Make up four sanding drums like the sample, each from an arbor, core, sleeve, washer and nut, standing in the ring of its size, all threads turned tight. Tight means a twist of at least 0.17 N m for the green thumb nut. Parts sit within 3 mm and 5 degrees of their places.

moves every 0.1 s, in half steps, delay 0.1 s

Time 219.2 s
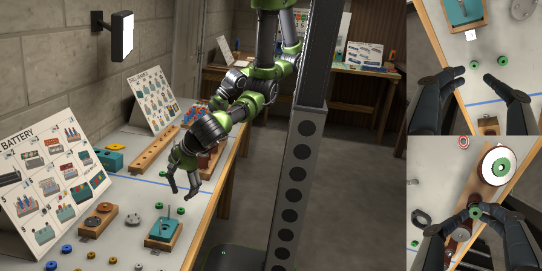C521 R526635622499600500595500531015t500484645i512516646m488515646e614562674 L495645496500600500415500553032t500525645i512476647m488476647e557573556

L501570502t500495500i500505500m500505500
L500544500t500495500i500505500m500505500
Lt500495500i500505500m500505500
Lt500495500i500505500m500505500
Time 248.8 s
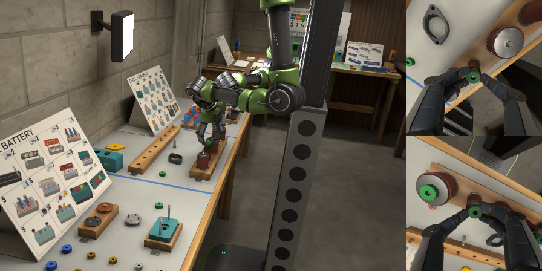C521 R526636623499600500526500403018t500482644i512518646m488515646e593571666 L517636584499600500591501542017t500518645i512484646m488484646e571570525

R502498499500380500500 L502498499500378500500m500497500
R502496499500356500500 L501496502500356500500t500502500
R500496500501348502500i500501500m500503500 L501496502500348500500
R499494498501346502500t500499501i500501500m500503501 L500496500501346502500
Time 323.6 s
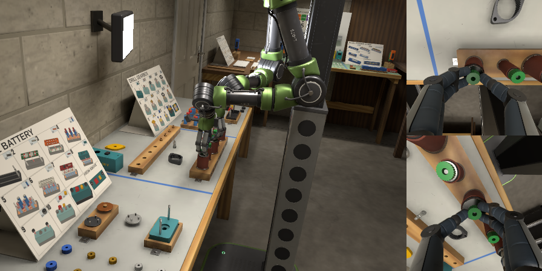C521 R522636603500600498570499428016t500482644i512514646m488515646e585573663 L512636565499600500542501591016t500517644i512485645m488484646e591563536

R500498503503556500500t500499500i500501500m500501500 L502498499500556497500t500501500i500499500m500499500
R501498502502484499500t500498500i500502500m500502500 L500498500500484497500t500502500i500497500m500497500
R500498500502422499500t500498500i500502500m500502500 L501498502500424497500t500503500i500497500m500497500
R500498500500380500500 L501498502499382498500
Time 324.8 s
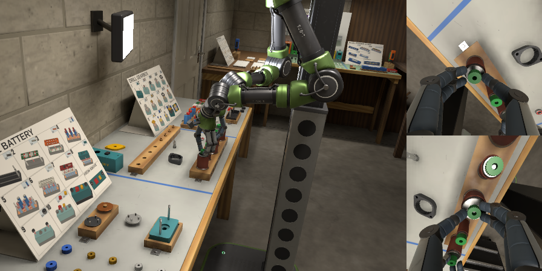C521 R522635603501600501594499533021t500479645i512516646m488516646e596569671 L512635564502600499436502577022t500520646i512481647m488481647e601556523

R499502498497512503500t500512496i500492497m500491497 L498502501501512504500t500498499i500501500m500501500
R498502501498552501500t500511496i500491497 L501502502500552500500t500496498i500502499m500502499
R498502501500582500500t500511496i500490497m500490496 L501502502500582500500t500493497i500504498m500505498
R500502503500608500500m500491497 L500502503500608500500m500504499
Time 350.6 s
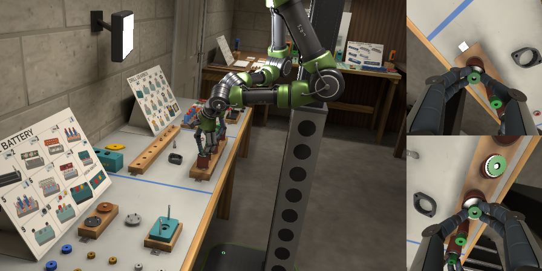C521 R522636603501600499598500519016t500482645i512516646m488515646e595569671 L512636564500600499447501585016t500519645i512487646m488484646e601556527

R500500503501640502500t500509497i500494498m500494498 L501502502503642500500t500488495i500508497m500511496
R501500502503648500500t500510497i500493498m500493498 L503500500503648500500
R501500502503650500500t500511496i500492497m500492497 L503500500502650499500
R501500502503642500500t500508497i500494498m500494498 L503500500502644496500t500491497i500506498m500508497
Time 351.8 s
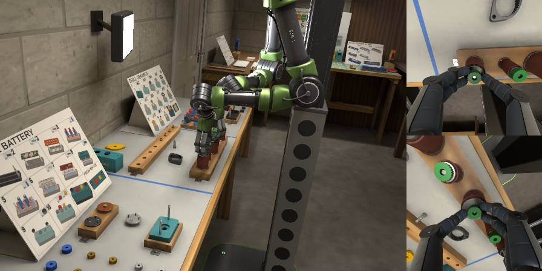C521 R522636603501600500585499448023t500479644i512519646m488519646e587572665 L512636564501600499519501598023t500522645i512483646m488480646e594562536

R499496498498364504500i500501500m500502500 L497496500501364502500t500500501m500498500
R497496497498378504500i500502500 L499498498501378502500t500501501i500497501
R497498497497396503500t500502501i500497501m500497501 L497498500501394504500t500498501i500502501m500503501
R497498497497426503500t500503501 L497498503501426504500t500495500i500503501m500504500
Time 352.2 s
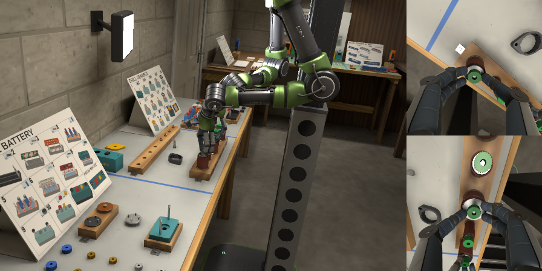C521 R522636603501600501600499509025t500478645i512520646m488520646e593570670 L512636564502600499457502590026t500522645i512480646m488479646e600557530

R497500500497464503500t500503501 L497498503502462506500t500497500i500504500m500505500
R497500500497512503500t500501500i500500499m500499500 L497500503501512504500i500501500m500501500
R498502501498552501500t500504498i500497498m500497498 L500502500501552502500t500495498i500503499m500503499
R500502503500582500500t500508496i500494497m500494497 L501502502500582500500t500491497i500505498m500506498
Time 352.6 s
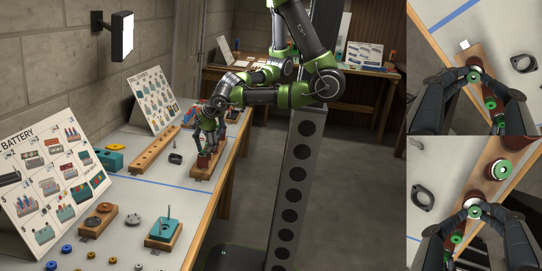C521 R522636603500600500594500533020t500480646i512518646m488517647e596569671 L512636564500600500435501576020t500519646i512482647m488482647e601556524

R500502503500608500500t500504498i500497499m500497498 L500502503500608500500t500495498i500503499m500503499
R498500501500626500500t500505498 L501500504503628500500t500494498i500502499m500503499
R500500500501640502500t500506498i500497499m500496499 L501500502503642500500t500493497i500503499m500504498
R500500500501646502500i500496499 L501500502504648499500t500492497i500504498m500505498
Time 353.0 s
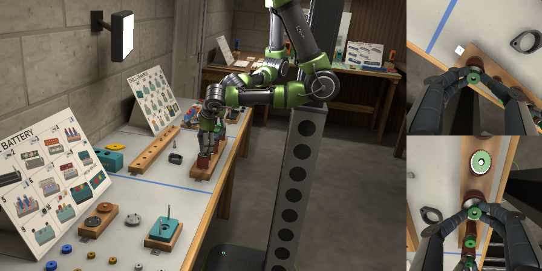C521 R522636603501600499599499488017t500482644i512516645m488516645e591571669 L512636564500600498476502597017t500518645i512485646m488484646e598559533

R500500500503650500500t500507498m500495499 L503500500502650499500t500491497i500505498m500507498
R501500502503644500500t500506498 L503500500500644497500t500493497m500506498
R501498502503606500500t500502500i500499500m500499500 L502498499500608497500t500498499i500501500m500502500
R501498502503556500500t500499500i500501500m500501500 L502498499500558497500t500501500i500499500m500499500
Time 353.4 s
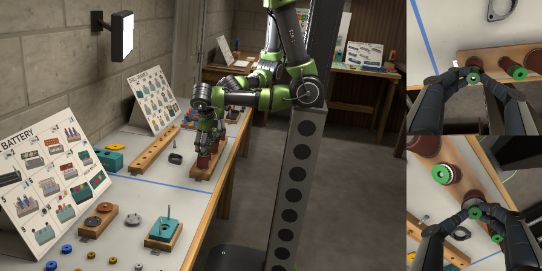C521 R522636603500600498562499422016t500482644i512516645m488516646e583573660 L512636564498600499550501586016t500517644i512485645m488484646e588565535

R500498500502484499500t500498500i500502500m500502500 L502498499500484497500t500502500i500497500m500497500
R500498500500422500500t500498500i500502500 L501498502500422497500t500502500i500496500m500496500
R502498499500380500500 L501496502502380499500i500497500m500497500
R502496499500360500500m500501500 L501496502500362500500t500501500
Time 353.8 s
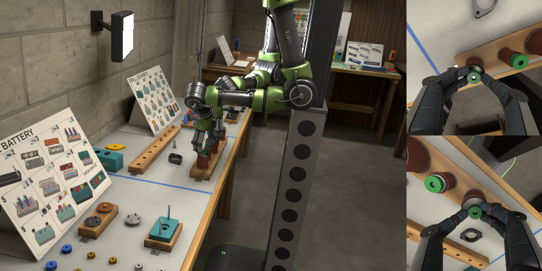C521 R521636603500600499554499416021t500480644i512518646m488517646e582573658 L512636564500600500559500581021t500520645i512483645m488481646e586566535

R502496499501354502500 L500496500501354502500
R499496498500354503500 L500496500501354502500
R499496498498364504500 L497496500501364502500t500501500i500499500
R497496497497378503500 L499496498501378502500
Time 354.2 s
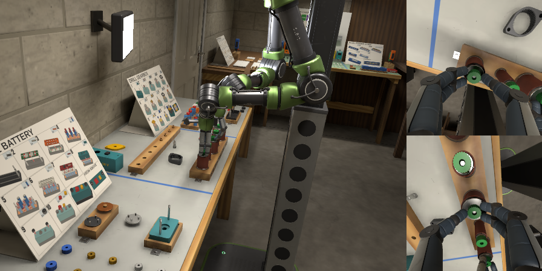C521 R522636603502600500597498474022t500479644i512518646m488518646e589571667 L512636564501600499489501599024t500521645i512481645m488480646e596560535

R499496498497394503500t500502501i500498501m500497501 L497496500501396504500t500498501i500502501m500502501
R497498497497426503500t500498501i500497501 L498498501501428504500t500497501m500503501
R499500498497464503500i500497501 L497500503501464504500t500501501i500503501m500504501
R499502498497512503500t500502499i500500499m500499499 L498502501500512503500t500499500i500499500m500501500
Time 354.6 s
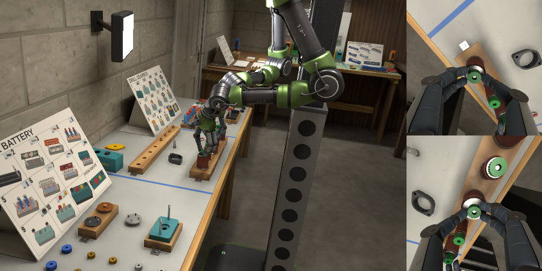C521 R522636603501600500593499536021t500479645i512517647m488516647e597569671 L512636564501600500433501575022t500520646i512482646m488481647e601555522

R498502501498552501500t500510497i500494498m500494498 L500504500500552500500t500494498i500503499m500503499
R498502501500582500500t500515495i500490496m500490496 L501502502500582500500t500489496i500507498m500507497
R498502501500608500500 L500502503501608502500t500487495i500509497m500509497
R500500503501628502500t500512496i500491497m500491497 L501500504503628500500t500487495i500508497m500509496
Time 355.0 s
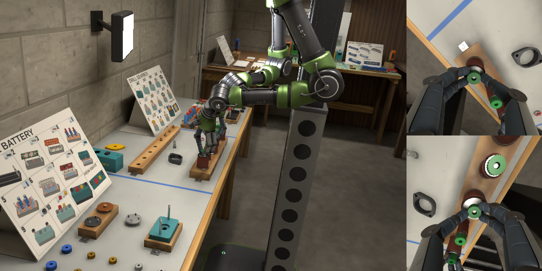C521 R522636603501600499599499512016t500482644i512515646m488514646e593570670 L512636564501600499453502588017t500518645i512485645m488483646e600557530

R500500503501640502500t500512496 L501500502503642500500m500510497
R500500503501646502500 L503500500504648499500i500506498
R501500502503650500500 L503500500503650497500
R503500503503642500500t500509497i500493498m500494498 L503500500503644497500t500491497i500505499m500507498
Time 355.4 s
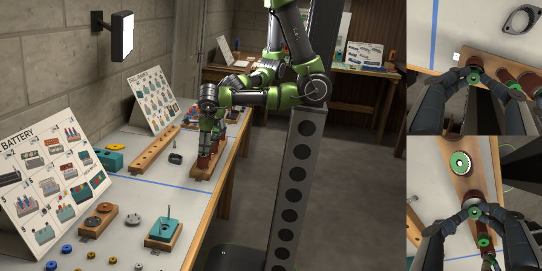C521 R522636603500600498582499443015t500483644i512515646m488514646e585573662 L512636564499600499523501597015t500518644i512486645m488484646e591564536

R503500503503606500500t500503499i500498499m500498499 L503500500500608497500t500497499i500502499m500502499
R501500502503556500500t500499500i500501500m500501500 L502500499500558497500t500501500i500499500m500499500
R501500502502484499500t500498500i500502500m500502500 L502498499500484497500t500502500i500498500m500498500
R502498499502422499500t500497500i500503500m500503500 L502498499499424498500t500502500i500497500m500497500
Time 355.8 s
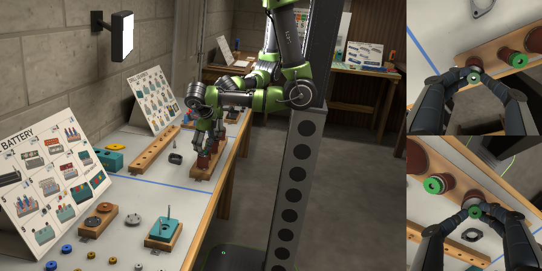C521 R522636603499600499543499410017t500482644i512516646m488515646e581574657 L512636564499600500569500573017t500519645i512486645m488484646e584567535

R502498499500380500500 L501496502500380500500
R503496500500360500500t500498500 L501496502500362500500m500498500
R500496500500352503500 L500494503501354502500
R499496498500352503500 L500496500501354502500
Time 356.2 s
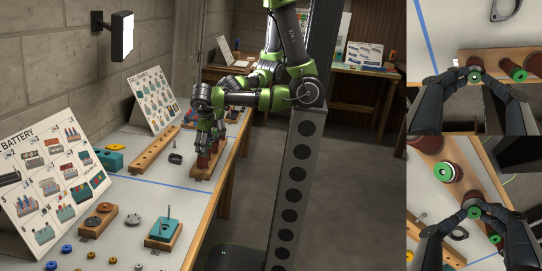C521 R522636603502600499585498448023t500479644i512519646m488518646e587572665 L512636564500600499519501598022t500521645i512483645m488481646e594562536

R497496497498364504500 L497496500501364502500
R497496497498378504500i500501500m500503500 L499498498501378502500i500497500m500499500
R497496497497396505500t500502501i500497501m500497501 L497496500501396504500t500501501i500501501m500502501
R497498497495426504500t500503501 L498498501501426504500i500502501m500503501
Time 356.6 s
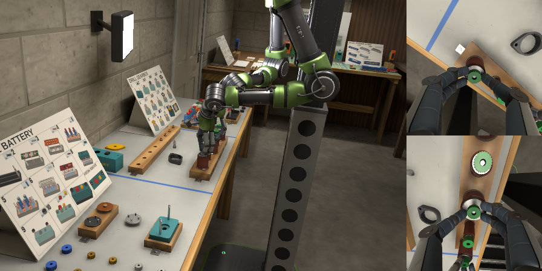C521 R522636603502600501600498509024t500478644i512519646m488518646e593570670 L512636564502600499456502590023t500521645i512482645m488480646e600557530

R499500498497458503500t500503501i500496500m500496500 L497500503
Rt500501499i500499499m500499499 Lt500498499i500499500m500501500
Rt500504498i500496498m500497498 Lt500493498i500503499m500504499
Rt500508496i500493497m500494497 Lt500488496i500507498m500508497
